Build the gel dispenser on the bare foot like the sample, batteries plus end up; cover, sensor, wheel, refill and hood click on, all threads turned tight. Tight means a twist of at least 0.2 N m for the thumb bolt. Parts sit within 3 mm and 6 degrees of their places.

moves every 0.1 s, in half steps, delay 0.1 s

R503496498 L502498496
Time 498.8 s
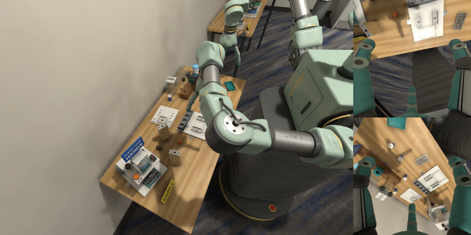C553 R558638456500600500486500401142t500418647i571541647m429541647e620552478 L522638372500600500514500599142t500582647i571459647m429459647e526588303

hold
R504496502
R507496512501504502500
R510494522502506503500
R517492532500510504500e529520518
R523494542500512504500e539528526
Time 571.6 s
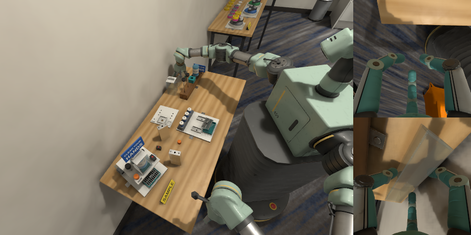C553 R490712516493597525412482544060t500462647i533519647m467520647e561642479 L525686273500600500491500600034t500525647i522488647m478487647e570624218

Rt500502499i498498499m503497498
Rt500506497i493495497m508493496
R501494498500498500500t500509497i491493497m510492496
R501476498501496502500t500511497i489492497m512491496
R502450499501494502500t500512498i491493498m509492498
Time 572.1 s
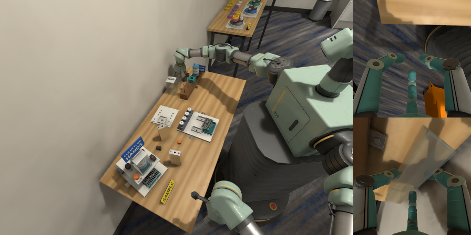C553 R490712516493597525412482544054t500463646i529518645m471518645e561642479 L525686273500600500491500600034t500525647i522488647m478487647e570624218

R504410499500486500500i493494498
R504374499500474500500i495494498m506492498
R506346494499458498500
R512334490499444498500
R523332472499430496500t500511497i496492498m506491497
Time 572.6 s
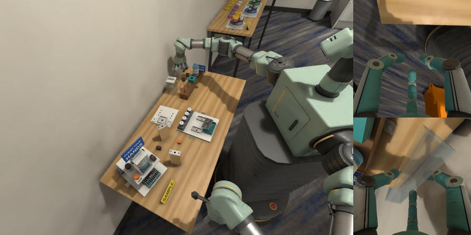C553 R490691515488597523406482528052t500463647i527517645m472518646e565634483 L525686273500600500491500600034t500525647i522488647m478487647e570624218

R537342451499420496500
R557366420501414496500
R572392394501412496500m505490498
R582418372503410495500
R582434360503410495500
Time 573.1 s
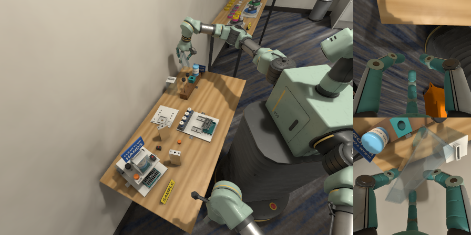C553 R499663502480597514405484473052t500463647i527516645m472517646e577623489 L525686273500600500491500600034t500525647i522488647m478487647e570624218

R575444349503410495500
R565448344503410495500i497493499m504491498
R551450338503410495500
R539448333503410495500
R522448332503410495500
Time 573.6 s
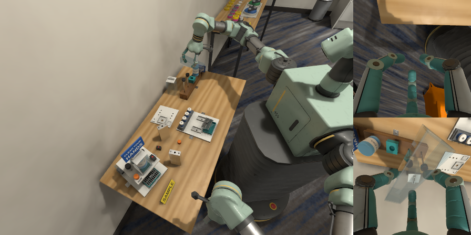C553 R512652471477597503439488422052t500462647i527516646m472517646e587621492 L525686273500600500491500600034t500525647i522488647m478487647e570624218

R507448331503410497500i498492498e413476468
R490448331503410497500
R478448333504412499500
R466456335504412499500
R457472340504412499500
